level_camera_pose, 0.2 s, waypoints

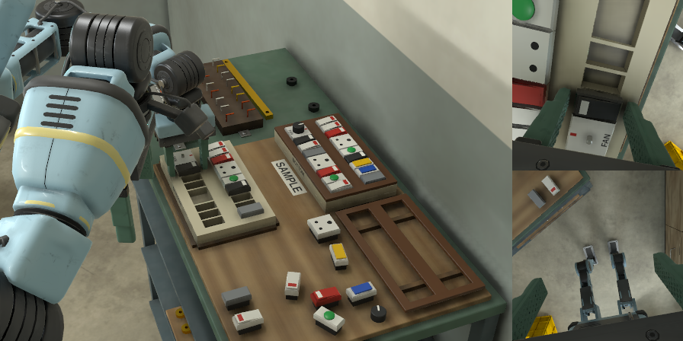R -156 575 700, 0 100 0, -7 0 -100, 110. L -150 880 1177, 0 100 0, -94 0 -35, 56. Base. Camera 934, -1 60 80, 100 2 0
R461644425500600500493500400110 L463720544500600500406500465056 B500500500

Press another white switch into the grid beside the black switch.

L463719544
